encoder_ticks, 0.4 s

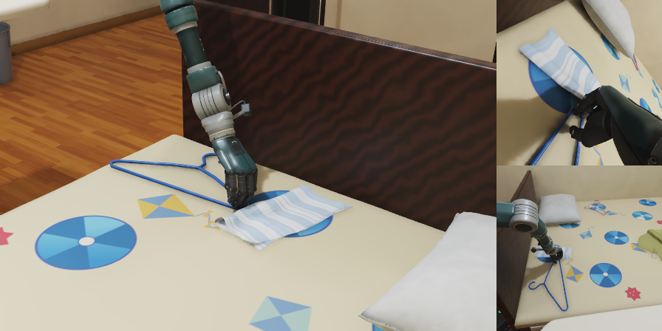R joints 78 41 -141 75 -31 -6 122, 548 -250 20, 4 -13 -99, 79 61 -5, 19, tips 15 29 124, 21 63 125, 4 64 125, -12 65 121, -27 67 110. Torso joints 515. Camera 1916 -429 805, -88 13 -46, 14 99 2
2937,2511,443,2905,1698,1979,3431,19,15,29,124,21,63,125,4,64,125,-12,65,121,-27,67,110,515

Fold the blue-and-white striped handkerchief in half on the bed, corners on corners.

2938,2499,438,2901,1708,1976,3432,20,15,29,124,21,65,126,4,64,124,-12,65,121,-27,67,110,515
